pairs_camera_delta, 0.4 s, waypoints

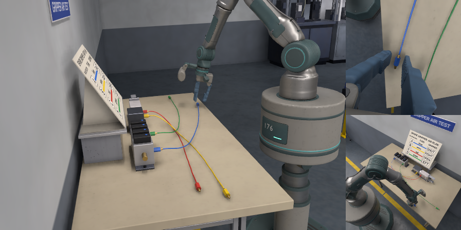R 129 -87 1750, -16 93 34, -99 -16 -4, 30. Base. Camera 554, -4 -94 -33

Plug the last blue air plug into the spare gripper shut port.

position x=+2 y=+31 z=+20 rotation rx=+0.1 ry=+0.3 rz=+0.4 grip=-10 | base forward=+0 left=+0 turn_left=+0.0
